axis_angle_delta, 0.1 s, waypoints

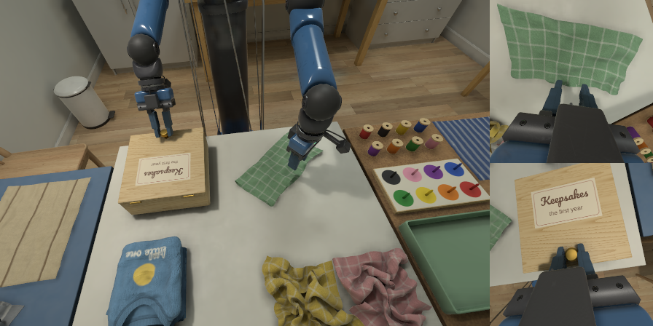R 323 -228 118, 51 0 -86, 0 -100 0, 25. L 451 157 67, -6 -6 -100, -65 76 0, 36. Base. Camera 826 -25 609, -58 4 -81, 12 99 -4

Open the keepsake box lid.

right position: 0.1 0.0 0.5; rotation: -0.02 1.00 -0.01 1.1; gripper: 1.9
left position: -0.1 0.0 0.0; rotation: 0.17 -0.51 0.84 0.2
base: 0.0 0.0 0.0
